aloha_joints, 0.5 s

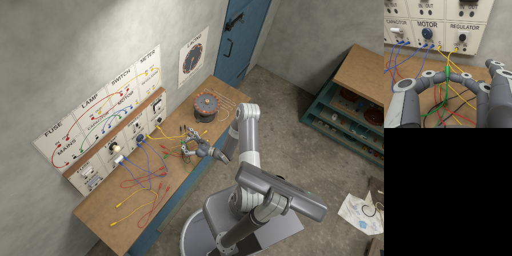R joints 24 63 7 128 -33 -93 106, 574 94 962, 71 67 -21, 68 -73 0, 4, tips 0 -16 159, 30 94 177, 0 12 162, -30 89 179. Torso joints 886. Base. Camera -119 443 2381, 47 -26 -85, -38 -92 7
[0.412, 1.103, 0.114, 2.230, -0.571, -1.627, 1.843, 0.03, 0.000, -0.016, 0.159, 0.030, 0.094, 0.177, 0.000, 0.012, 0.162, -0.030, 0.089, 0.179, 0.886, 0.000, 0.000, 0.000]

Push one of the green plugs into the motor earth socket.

[0.414, 1.101, 0.119, 2.235, -0.561, -1.623, 1.835, 0.00, 0.000, 0.001, 0.148, 0.030, 0.093, 0.177, 0.000, -0.014, 0.144, -0.030, 0.095, 0.177, 0.886, 0.000, 0.000, 0.000]
